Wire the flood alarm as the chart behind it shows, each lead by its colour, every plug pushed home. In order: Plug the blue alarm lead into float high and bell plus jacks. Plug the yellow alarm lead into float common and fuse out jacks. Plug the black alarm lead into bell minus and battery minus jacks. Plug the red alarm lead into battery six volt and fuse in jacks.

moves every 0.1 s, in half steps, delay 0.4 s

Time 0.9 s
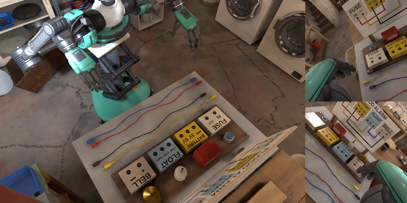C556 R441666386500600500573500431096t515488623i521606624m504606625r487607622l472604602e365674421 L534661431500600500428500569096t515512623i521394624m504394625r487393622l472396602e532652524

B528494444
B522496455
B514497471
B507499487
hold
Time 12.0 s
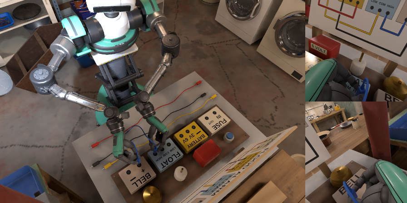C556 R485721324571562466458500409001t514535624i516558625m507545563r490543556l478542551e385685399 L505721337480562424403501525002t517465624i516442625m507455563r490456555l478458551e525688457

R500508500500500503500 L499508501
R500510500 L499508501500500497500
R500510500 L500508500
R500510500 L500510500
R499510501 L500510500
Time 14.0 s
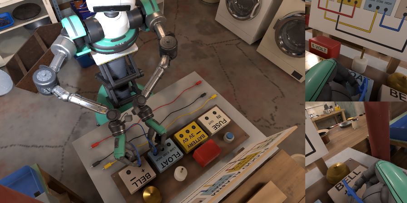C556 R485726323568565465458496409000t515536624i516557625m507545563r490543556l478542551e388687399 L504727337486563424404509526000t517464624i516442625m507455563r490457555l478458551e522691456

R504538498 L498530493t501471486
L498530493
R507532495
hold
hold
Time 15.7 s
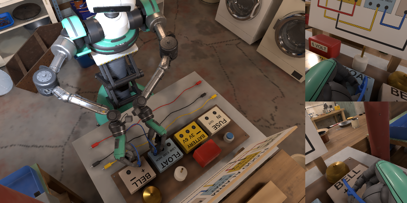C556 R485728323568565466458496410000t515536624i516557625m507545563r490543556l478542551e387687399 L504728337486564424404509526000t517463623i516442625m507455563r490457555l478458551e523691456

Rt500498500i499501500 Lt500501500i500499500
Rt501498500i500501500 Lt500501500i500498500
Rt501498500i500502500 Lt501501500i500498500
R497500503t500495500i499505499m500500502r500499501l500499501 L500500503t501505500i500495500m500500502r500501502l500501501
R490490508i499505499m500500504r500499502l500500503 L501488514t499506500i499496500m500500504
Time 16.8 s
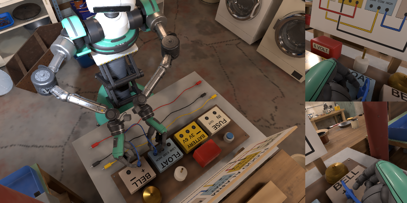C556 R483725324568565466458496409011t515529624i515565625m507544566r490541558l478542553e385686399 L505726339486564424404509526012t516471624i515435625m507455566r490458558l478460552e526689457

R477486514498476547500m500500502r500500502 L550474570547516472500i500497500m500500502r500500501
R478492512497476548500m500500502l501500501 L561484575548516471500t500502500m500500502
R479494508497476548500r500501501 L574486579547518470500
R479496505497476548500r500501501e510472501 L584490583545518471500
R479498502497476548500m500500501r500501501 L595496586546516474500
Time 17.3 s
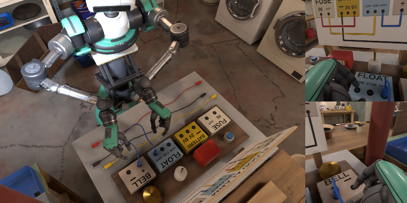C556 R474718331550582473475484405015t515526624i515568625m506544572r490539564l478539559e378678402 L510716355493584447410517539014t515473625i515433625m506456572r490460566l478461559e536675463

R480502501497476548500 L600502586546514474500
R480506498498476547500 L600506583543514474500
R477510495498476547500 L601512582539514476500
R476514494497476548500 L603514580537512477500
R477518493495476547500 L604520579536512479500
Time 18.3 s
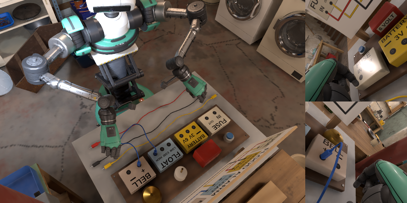C556 R460720331480595475535483408017t515525624i515569625m506544574r490540566l479539560e383670402 L558716399532594514434512574017t515475625i515431625m506456574r490460566l478461560e559664490

R490548493497488521500 L542558531514504491500
R494538495499496507500 L520542513
R497522500 L504522504
R499508501 L500508503500500500500
L499500501
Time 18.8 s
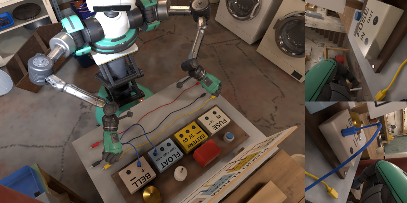C556 R453729328451581466555499417017t515525624i515569625m506544574r490540566l479539560e388670400 L582728416550580533443501582017t515475625i515431625m506456574r490460566l478461560e565668501

hold
hold
hold
R499508499 L500508500
R497516497 L499518501
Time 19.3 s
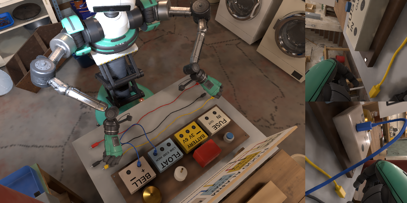C556 R452734327449579465557500418017t515525624i515569625m506544574r490540566l479539560e389672400 L585734418551579535443501582017t515475625i515431625m506456574r490460566l478461560e566670502

R497528497500498500500 L497530503
R499536499t500502500i500499500 L497536500t500496500i500503500
R499534499t500504500i500497500 L497534500t500494500i500505500
R500524500e507502498 L500524500t500494500i500505500
Rt500503500i500497500e503498500 L500512500t500495500i500505500
Rt500503500i500497500 Lt500495500i500505500
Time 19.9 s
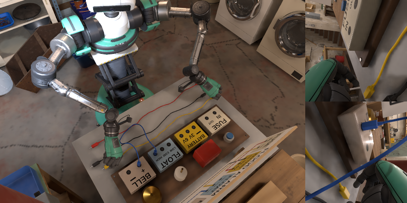C556 R452739327450579465558500418017t515525624i515569625m506544574r490540566l479539560e389674400 L585739419551579535443500582017t515475625i515431625m506456574r490460566l478461560e566672501

Ri500497500 Lt501495500i501505500
R500502500t500503500i500497500 Lt501495500i501506500
Rt500503500i500496500 Lt501494500i501506500
L499500501501500501500t500498499i500503499
Rt500503500i500496500 Lt501493497i501507497m500500499r500500499l501500499
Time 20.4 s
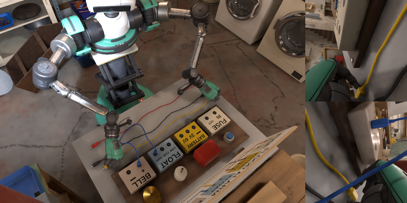C556 R452743327450579465558500418010t515530624i516565625m506544574r490540566l479539560e390675399 L585743418551579535443501582005t514467625i515439626m506456574r490460566l478461560e566674500

Rt500503500i500495500 L501502501t501488495i502513495m500500497r500500497l501500497
Rt500503500 Lt501489496i502511496
Rt500503501i501494500 Lt501494498i501506498m500500497r500500497
R499496501t501501500i501496499 L500496500t501490497i502510497m500500497r500500497l500500498
R500480503t501512496i502486495m500500498r500500498l500500498 L500484500t502483494i503517493m500500497l500500498
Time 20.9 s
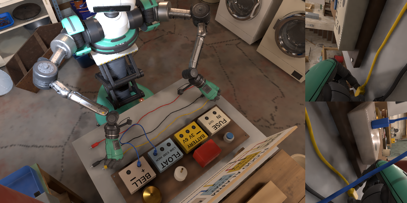C556 R452743327450579465558500418004t515533624i515562626m506544574r490540566l479539560e390675399 L584743418551579535443500582002t515465624i516441626m506456574r490460565l479461559e566674500

R507460507498504496500t503523490i505476489m500500497r500500497 L497466497497498500500t502482494m500500497r500500497l500499498
R522438515495512485500i504479490m500500497l501500497 L490444493489494503500t502485495i502515495m500500497r500500497l501499498e498474509
R535430524492520473500t501515495i502487495m500500497r500500497 L481432488481490509500t502484495i502514495m500500497l501499498
R547434532490528464500t501514495m500500497r500500497l501501497 L474432481471484514500m500500497r500499498l500499498
R553446534490534458500m500500497 L471442476465480517500m500500497l500500498
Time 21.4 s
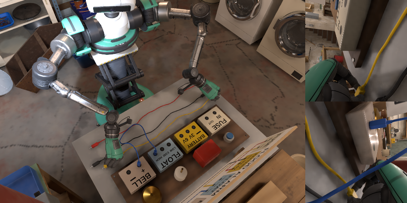C556 R452741327450579465558500418001t515535624i516558625m506544573r490540565l479539559e390675399 L585741418551579535443500582001t515464624i516442625m506456569r490460561l479461555e566673500

R558454534489536455500m500500497r500500497l500500498e528486499 L472450472460478517500
R560462536489536455500t502515494i503485494m500500497l500500498 L470458470458478519500m500499498r499499499l500499499
R560470536489534455500t502514495i503486495m500500497r500501497l500500498 L470468473458478519500
R558472531489536455500m500500497l500501498 L472470472458478519500
R554480530489536455500i502485494m500500497l500501498 L473478473461478519500t502485495m500500499r500499499
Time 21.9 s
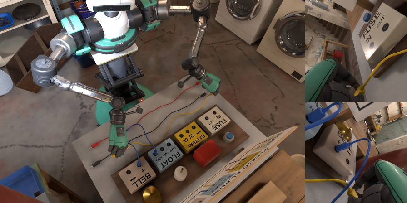C556 R464725334466588467535479408001t515535624i516558625m507544569r490540561l479540555e391671400 L578726413538590522433511573001t515464624i516442625m506456565r490459557l479459552e566668503

R555484529489536455500t502515495i502484494r499501499 L475480471461478519500
R554488527489534455500t502517494i502482493m500501498l500501499e548506501 L477486471458478519500e501500499
R552488523489536455500t502515495i502484494r500501499 L480490471458478519500e500502500
R549492520489536455500t502516494i502482493r500501499 L482490473458478519500e501508499
R546496518489536455500t502515495i502484494 L483494474458478519500e501516493
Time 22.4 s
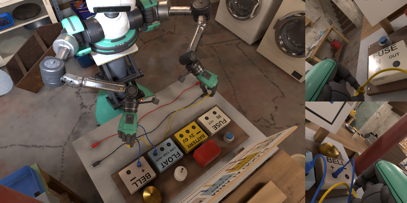C556 R480718342493593464493464407001t515535624i517558625m507544564r490541557l479541552e401671399 L570719405520598493417521551001t515464624i516442625m506455563r490458556l478458551e566669503

R543500515488534457500t502518494i502481492r500501499 L488500475460478517500e503522494
R542498511488534457500t503520493i502479491 L492500473458478519500e501518493
R540504510489536455500t503518494i502480492 L495504473458478519500e501520493
R538506503489536455500t503516494i502483493l500500499 L497506473458478519500
R537506498489536455500t503519493i503480492 L502508472458478519500
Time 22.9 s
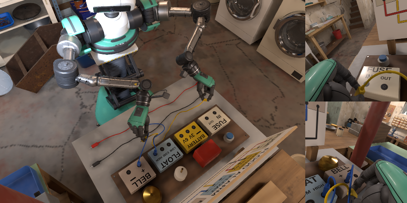C556 R494716347516587454451466420001t514536624i518558626m507545563r490542556l478542551e413674399 L565716396509591460405520525001t515464624i516442625m507455563r490458556l478458551e566671503

R532512494488534457500t503516495i498483493 L506514473461478519500
R528516490488532459500t504518494i499480492 L510518474467482516500
R525518485490526466500t505521492i497478490 L513518474474486511500
R525522479495516479500t506524490i503475488 L513518474485492505500
R520522478t505516494i503482493m500500499r499501500 L512518478
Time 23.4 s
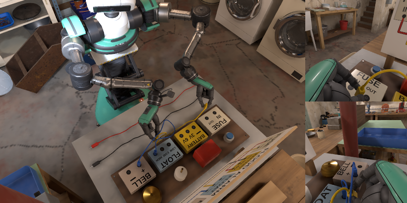C556 R504717347531572438419486444000t513537624i522557626m507545563r490543555l478542550e426681402 L564717388505572431400508501001t515464624i516442625m507455563r490458556l478458551e567677501

R511512485t505515495i503483494
L503502497
R499498501
hold
hold
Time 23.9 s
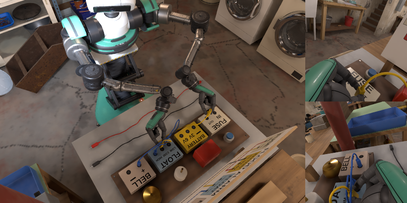C556 R511722342533561429409500458001t511536624i516557626m507545562r490543555l478542550e437687406 L568722381507562422400501491001t515464624i516442625m507455563r490458556l478458551e565682496

R500500497502500491500 L500502503500500503500
R498500496506500484500 L500504503
R498500496508500480500 L500504503
R500502497506500481500e481498491 L499504501
R500502497505500486500 L499506501
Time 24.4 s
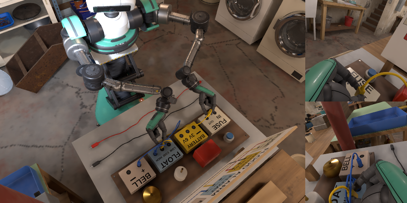C556 R511722342534561429410500457001t512536624i518557626m507545562r489543556l478542550e437688406 L568722381507562422400501491001t515464624i516442625m507455563r490458556l478458551e565683496

R499502499505500491500 L500506500499500501500
R499504499 L500506500
R499508501 L500508500
R501510501 L499510501
R500512500 L499510501
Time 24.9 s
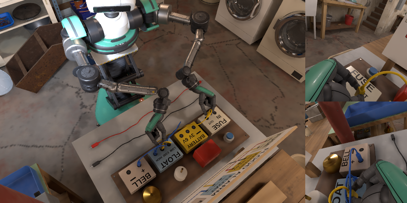C556 R511722341543559432411516458001t512536624i518557626m507545562r489543556l478542550e433688404 L568723381507562422400499491001t515464624i516442625m507455563r490458556l478458551e566683496

L500506500
L500504500
R500502500500500500500t504520493i502480491m500500501l500500501
Rt504523491i502477489 Lt501483494i503517493r500499499
Rt505526489i502474487 Lt502480492i504520491
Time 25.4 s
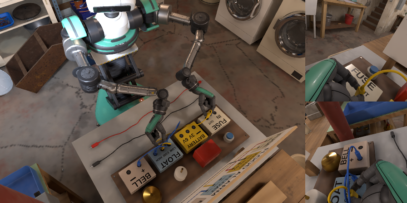C556 R511724341543560432411518458001t513535624i518557626m507545562r489543556l478542550e432689404 L568725382506561421400499491001t515464624i516442625m507455563r490458556l478458551e566684497

Rt504523492i500477490l501500500 Lt502477491i504523490
R499502499t505527489i502473487 Lt503475490i504524489
R500508500t506531486i504470484 L500504497t502483494i500516494l500500499
R501512501t507534484i507467482 L501508496t502485495i500514495
R503516500e501520501 L500514497t503482493i503517493
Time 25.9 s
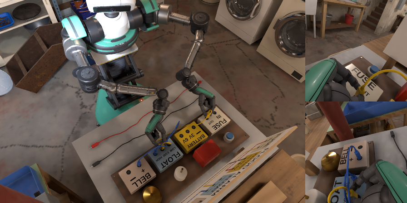C556 R511724341544559432411518458000t513536624i518556626m507545563r489544556l477542551e432689404 L568726382506561421400499491001t515464624i518442625m507455563r490457556l478458551e566684497

R503516500e500522503 L500514497t503479492i503521491
R504518501 L500516497t503475490i504525489
R506522500 L498520496t504473488i505527487
R510526498 L500526494t504470486i506530485
R508530497 L498528493t504468484i506531483
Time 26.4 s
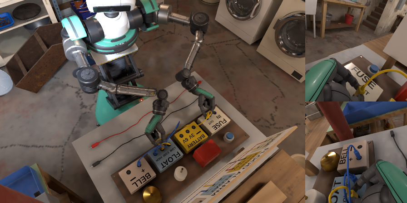C556 R511725341544559432411518458000t512535624i516556626m507545563r489544556l478542551e432690404 L567727381506561421400499491001t515464624i517442625m507455562r490457555l478458550e565685496

R508530497 L498530493t504469485
R507532498 L497530494
hold
hold
L498528493506502503500
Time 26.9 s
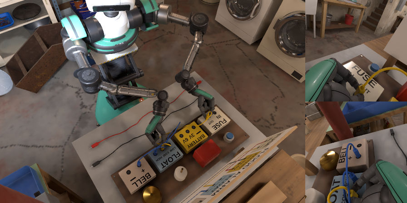C556 R511727341543558431411517458000t513535624i516556626m507545563r489544556l478542551e433693405 L567728381507560420400499491000t515463624i516441625m507455562r490457555l478458550e565686495

hold
hold
R506518497 L500516494
R503506497 L500506497
R503500497 L499500499
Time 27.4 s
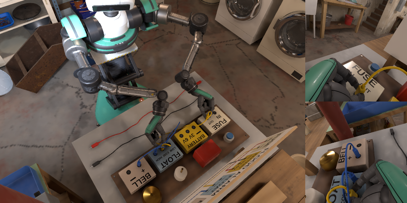C556 R511727341544558431411517458001t514535624i516556626m507545563r489544556l478542551e433693405 L567729381507560420400500491000t517462624i517441625m507455562r490457555l478458550e565686495

R501496499 L500494500
R500496500
L499496501
Rt506528488i505473487 Lt504476490i504525489
Rt505520493i504481492m500500499r500500499l500500499 Lt503481493i503520492
